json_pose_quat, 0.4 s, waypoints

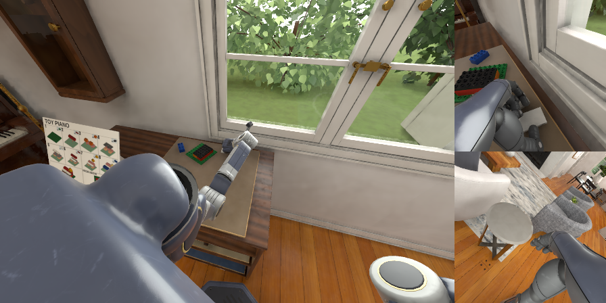R 366 -417 1054, 2 -1 -100, -65 -76 -1, 96, tips 15 -12 123, 21 106 124, 4 106 125, -13 107 122, -28 104 102. L 558 541 806, 44 18 -88, 40 -92 1, 22, tips 17 -21 107, 17 -73 108, 6 -44 74, -10 -40 66, -21 -39 59. Base. Head 48 43. Camera 89 63 1409, 48 55 -68, 75 -67 0
{"right": {"position": [0.366, -0.417, 1.054], "rotation": [0.000, -0.937, 0.348, -0.012], "gripper": 0.096, "thumb": [0.015, -0.012, 0.123], "index": [0.021, 0.106, 0.124], "middle": [0.004, 0.106, 0.125], "ring": [-0.013, 0.107, 0.122], "little": [-0.028, 0.104, 0.102]}, "left": {"position": [0.558, 0.541, 0.806], "rotation": [0.046, -0.949, -0.200, -0.239], "gripper": 0.022, "thumb": [0.017, -0.021, 0.107], "index": [0.017, -0.073, 0.108], "middle": [0.006, -0.044, 0.074], "ring": [-0.010, -0.040, 0.066], "little": [-0.021, -0.039, 0.059]}, "base": [0.000, 0.000, 0.000], "head": [0.842, 0.750]}

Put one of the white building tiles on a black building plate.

{"right": {"position": [0.365, -0.418, 1.054]}, "left": {"position": [0.558, 0.541, 0.791], "rotation": [0.040, -0.950, -0.202, -0.237], "thumb": [0.017, -0.022, 0.106], "index": [0.017, -0.073, 0.107], "little": [-0.022, -0.039, 0.059]}, "head": [0.840, 0.750]}
